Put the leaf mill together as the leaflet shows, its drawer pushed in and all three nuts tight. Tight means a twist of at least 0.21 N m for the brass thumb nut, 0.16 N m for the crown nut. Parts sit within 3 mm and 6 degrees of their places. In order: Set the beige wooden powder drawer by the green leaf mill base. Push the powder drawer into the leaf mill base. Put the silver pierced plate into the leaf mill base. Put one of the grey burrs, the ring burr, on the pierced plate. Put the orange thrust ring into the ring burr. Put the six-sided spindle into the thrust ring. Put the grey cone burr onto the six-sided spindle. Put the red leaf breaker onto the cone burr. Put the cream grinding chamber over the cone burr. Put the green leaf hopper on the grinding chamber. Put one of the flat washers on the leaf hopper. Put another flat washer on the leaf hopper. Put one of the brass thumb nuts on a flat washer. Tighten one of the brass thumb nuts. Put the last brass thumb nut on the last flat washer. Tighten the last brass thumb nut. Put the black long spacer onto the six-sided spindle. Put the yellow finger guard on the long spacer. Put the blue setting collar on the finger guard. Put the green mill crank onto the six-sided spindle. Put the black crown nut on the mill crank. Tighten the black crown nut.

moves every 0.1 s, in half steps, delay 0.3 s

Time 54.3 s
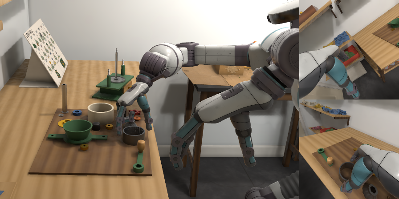C522 R495653561516594469411500454066t522499653i521616654m508554593e552617697 L539594414500600499600500504119t521513652i530370654m506370654e644618398

hold
Rt500501500i500498500
Rt500505500i500494500
hold
Rt500505500i500494500
Rt499504500i500494500
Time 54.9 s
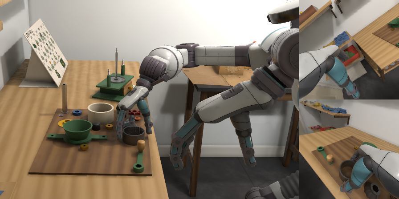C522 R496656561516594469411500454066t522499653i521616654m508554593e553618698 L539594414500600499600500504119t521513652i530370654m506370654e644618398

Rt499504500i500494500
Rt500504500i500499500
Rt500504500
Rt500504500i500501500
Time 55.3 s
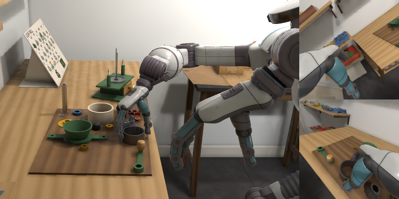C522 R496656561516594469411500454056t522505653i521609654m508554593e553618698 L539594414500600499600500504119t521513652i530370654m506370654e644618398

Rt500504499
Rt500504496
Rt500504496i500498500
Rt500512500i501486500m500500498
Rt501523501i503473499m500499496
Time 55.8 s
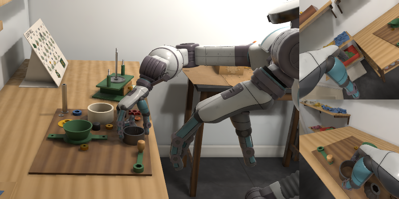C522 R496656561516594469411500454050t521511653i521609654m508554593e553618698 L539594414500600499600500504119t521513652i530370654m506370654e644618398

Rt502533498i504463496
Rt502533496m500500496
Rt502535494i504464495m500500496
R500502500501500502500m500500496
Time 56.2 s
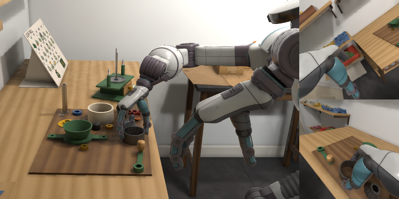C522 R496656561516594469411500454047t522513653i521607655m508554590e553618698 L539594414500600499600500504119t521513652i530370654m506370654e644618398

Rm500500496
hold
R500500500m500500496
R500494500
